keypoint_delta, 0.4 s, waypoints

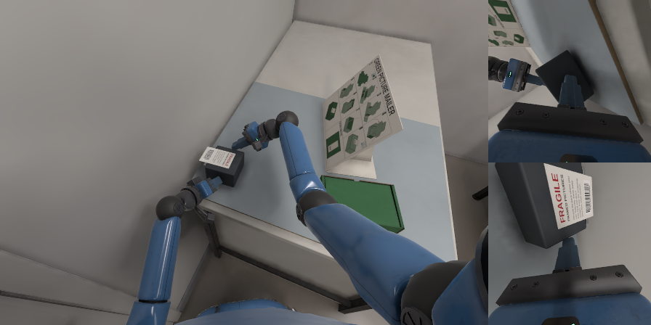R -31 677 578, -77 63 8, -60 -76 25, 0. L -94 702 434, 48 50 72, -72 70 0, 0. Base. Camera 763, 0 81 59, 100 0 0

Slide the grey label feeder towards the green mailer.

R549505479495494471495494471 L557492478499494506499493506 B500500501
